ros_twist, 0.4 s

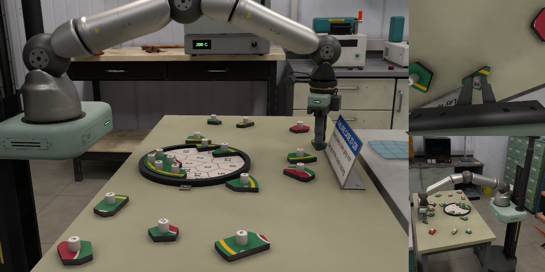R 742 47 26, 0 0 -100, 34 94 0, 16. Base. Camera 599 -1070 354, -14 95 -28, 99 14 -2

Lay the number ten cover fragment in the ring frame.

twist: {linear: {x: -0.027, y: -0.010, z: 0.093}, angular: {x: 0.00, y: 0.00, z: -0.23}}
gripper: {position: 0.000}
cmd_vel: {linear: {x: 0.000, y: 0.000}, angular: {z: 0.000}}
